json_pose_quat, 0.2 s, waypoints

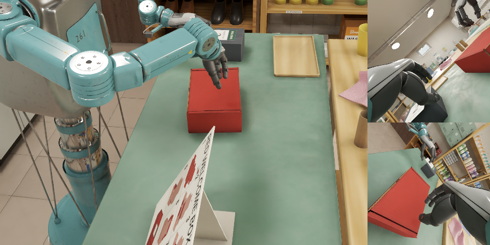R 531 -34 1013, 20 4 -98, -2 100 4, 31, tips 15 24 124, 21 70 126, 4 70 125. L 409 287 960, 67 -5 -74, -74 10 -67, 42, tips 15 -19 124, 21 -75 126, 4 -75 125. Base. Camera 752 -1055 1690, -25 75 -62, 96 26 -7
{"right": {"position": [0.531, -0.034, 1.013], "rotation": [0.102, -0.010, 0.995, 0.019], "gripper": 0.031, "thumb": [0.015, 0.024, 0.124], "index": [0.021, 0.070, 0.126], "middle": [0.004, 0.070, 0.125]}, "left": {"position": [0.409, 0.287, 0.960], "rotation": [0.250, -0.619, 0.699, -0.257], "gripper": 0.042, "thumb": [0.015, -0.019, 0.124], "index": [0.021, -0.075, 0.126], "middle": [0.004, -0.075, 0.125]}, "base": [0.000, 0.000, 0.000]}

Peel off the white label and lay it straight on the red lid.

{"right": {"position": [0.543, -0.050, 1.018], "rotation": [0.129, -0.080, 0.988, 0.032], "index": [0.021, 0.069, 0.125]}, "left": {"position": [0.369, 0.339, 0.953], "rotation": [0.315, -0.648, 0.628, -0.295], "gripper": 0.041, "thumb": [0.015, -0.018, 0.124], "middle": [0.004, -0.075, 0.126]}}
